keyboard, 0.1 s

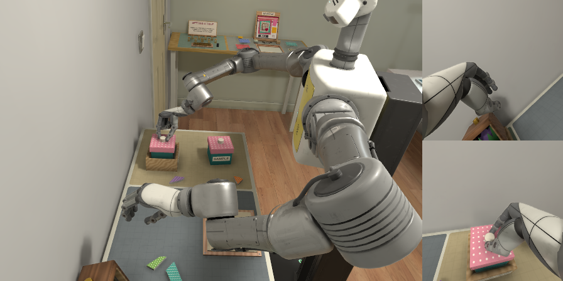R -146 725 1088, -23 87 -44, -89 0 46, 11, tips 15 30 134, 17 65 135, 7 48 68, -11 46 60. L -130 605 550, -46 88 12, 86 47 -21, 26, tips 15 -30 134, 25 -72 136, 6 -72 135, -11 -72 131. Camera 852, 4 56 83, 100 -7 0

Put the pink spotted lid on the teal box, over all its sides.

R> f4 x11 L> x1
